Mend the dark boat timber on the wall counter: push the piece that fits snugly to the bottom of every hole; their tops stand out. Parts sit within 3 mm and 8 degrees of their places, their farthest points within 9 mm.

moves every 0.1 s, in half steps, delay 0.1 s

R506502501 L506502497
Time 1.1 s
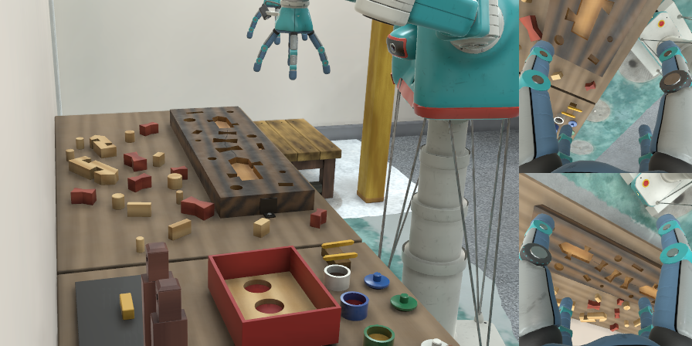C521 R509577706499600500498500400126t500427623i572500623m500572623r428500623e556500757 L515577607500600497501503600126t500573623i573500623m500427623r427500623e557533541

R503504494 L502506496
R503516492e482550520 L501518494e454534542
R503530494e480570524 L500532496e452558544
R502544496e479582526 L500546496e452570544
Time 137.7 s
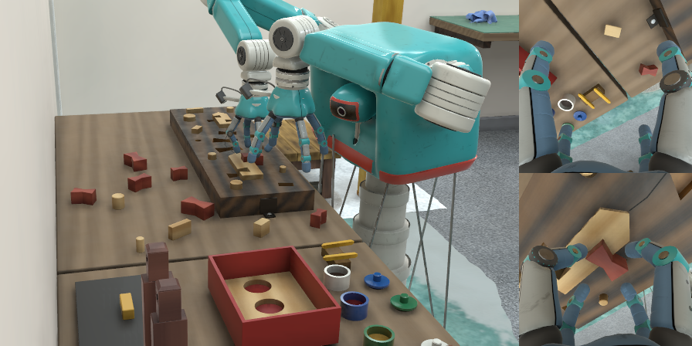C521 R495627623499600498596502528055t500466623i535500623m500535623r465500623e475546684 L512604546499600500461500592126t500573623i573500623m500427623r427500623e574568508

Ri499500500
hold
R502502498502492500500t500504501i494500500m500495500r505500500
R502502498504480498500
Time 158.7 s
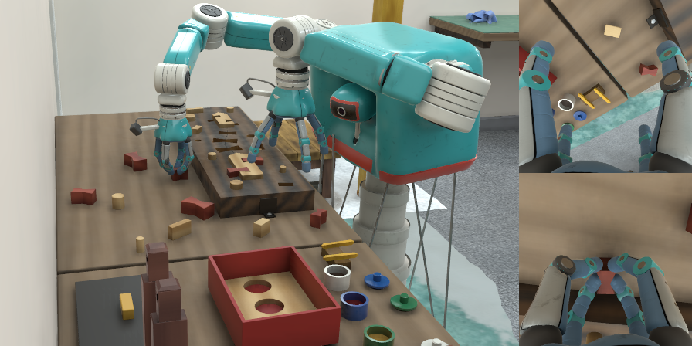C521 R449642624500600500534500594013t500489621i511500621m500515622r486500622e465570690 L512604547499600500461500592126t500573623i573500623m500427623r427500623e574568508

Rt500522483i467500471m500463469r537500468
Rt500515489i473500477m500465473r534500472
Rt500510493i477501482m499467475r533501475
R500498498t500510494i478501483m499467476r532501476
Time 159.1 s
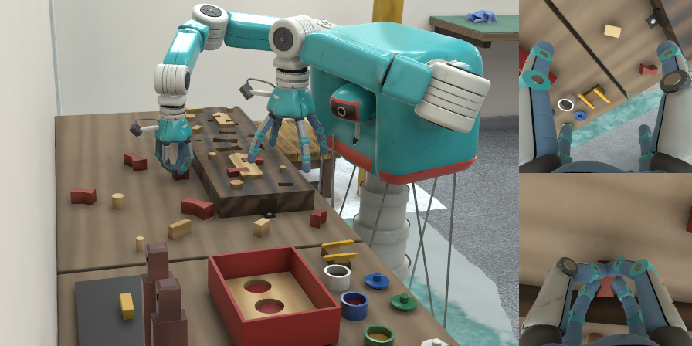C521 R449643624500600500534500594010t500493618i507500619m500516622r485500622e465570689 L512604546499600500461500592126t500573623i573500623m500427623r427500623e574568508

R496492498t500509494i479502483m499468476r532502476
R488492495i479502484m499468477r531502477
R484498495t499509495i480502486m498469478r531502478
R486506495t499508495i481503486m498469478r530503478
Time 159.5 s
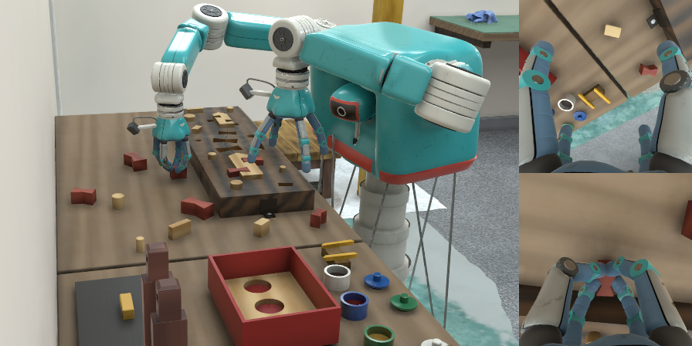C521 R447642623500600500534500594010t500493619i507500619m500516622r485500622e466570689 L512604546499600500461500592126t500573623i573500623m500427623r427500623e574568508

R492508495i482503487m498470479r530503479
R498506496t499507496i483504488m497471480r529503480
R500502498t499506497i484504489m497472481r528504481
R500502498t499505497i485504490m497472481r527504481
Rt499504497i487505491m496473482r526504482
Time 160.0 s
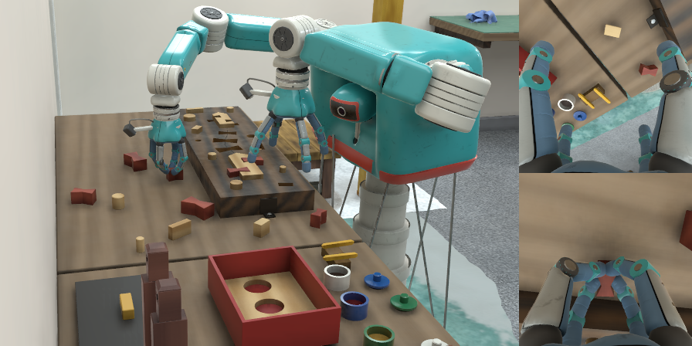C521 R446643623500600500534499594011t500492619i507500620m500516622r485500622e466571688 L512604547499600500461500592126t500573623i573500623m500427623r427500623e574568508

Rt499503498i490502494m498479488r520502488
Rt500501500i496501498m499492497r508501497
R500500498t500499500i501500500m500501500r499500500
Rt500498500i502500500m500502500r498500500
Rt500497500i503500500m500503500r498500500
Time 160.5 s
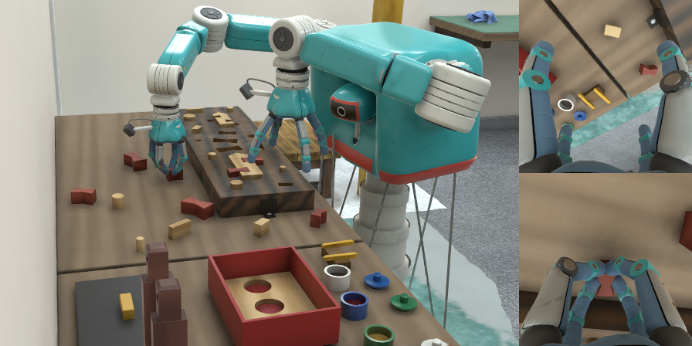C521 R446642623500600500534500594014t500491619i509500620m500518623r483500623e466571688 L512604546499600500461500592126t500573623i573500623m500427623r427500623e574568508

Rt500496500i504500500m500503499r497500499
Rt500489502i512500502m500508500r492500500
Rt500489503i512500503m500506501
R502500498t500491503i510500503m500503501r495500501
